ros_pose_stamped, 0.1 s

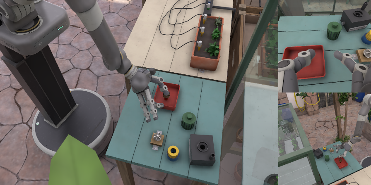R 703 109 91, 76 14 -63, 18 -98 0, 48, tips 0 -37 176, 30 123 159, 0 34 178, -30 118 163. Camera 978 -438 947, -36 48 -80, 84 54 -5
pose: {position: {x: 0.7029, y: 0.1088, z: 0.0908}, orientation: {x: -0.900, y: -0.082, z: -0.426, w: 0.041}}
gripper: {position: 0.0478}
thumb: {thumb_x: 0.0000, thumb_y: -0.0367, thumb_z: 0.1758}
index: {index_x: 0.0303, index_y: 0.1227, index_z: 0.1588}
middle: {middle_x: 0.0000, middle_y: 0.0344, middle_z: 0.1777}
ring: {ring_x: -0.0303, ring_y: 0.1177, ring_z: 0.1631}

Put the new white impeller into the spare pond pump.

pose: {position: {x: 0.7173, y: 0.0606, z: 0.0875}, orientation: {x: -0.903, y: -0.047, z: -0.427, w: 0.025}}
gripper: {position: 0.0481}
thumb: {thumb_x: 0.0000, thumb_y: -0.0373, thumb_z: 0.1758}
index: {index_x: 0.0303, index_y: 0.1243, index_z: 0.1571}
middle: {middle_x: 0.0000, middle_y: 0.0346, middle_z: 0.1776}
ring: {ring_x: -0.0303, ring_y: 0.1240, ring_z: 0.1578}
